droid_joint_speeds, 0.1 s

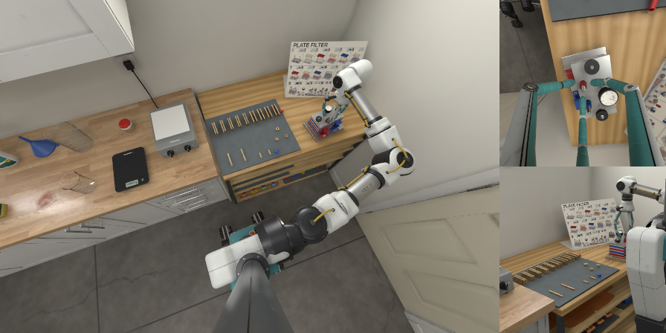R joints 87 83 -75 90 89 -100 45, 475 -641 136, 0 0 -100, 79 -61 0, 37, tips 0 -25 199, 22 13 199, -22 12 200. Torso joints 340. Base. Camera 66 -33 979, 34 -13 -93, -36 -93 -1

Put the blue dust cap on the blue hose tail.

[0.14, 0.00, 0.14, 0.25, 0.08, -0.27, -0.18, 0.79, 0.000, 0.000, 0.000, 0.000, 0.000, 0.000, 0.000, 0.000, 0.000, 0.000, 0.000, 0.000, 0.00]
